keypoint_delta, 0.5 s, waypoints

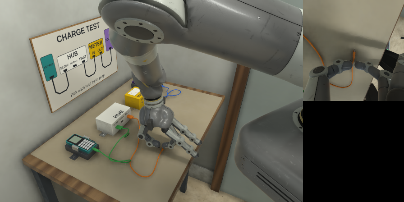R 32 567 585, 15 99 -5, 93 -16 -32, 5, tips 0 -15 158, 30 125 157, 0 13 160, -30 124 157. Base. Camera 591, 0 54 84, 100 0 0

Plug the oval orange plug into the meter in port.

R495508513497500501506499499t500500500i500500500m500500499r500500500 B500500500
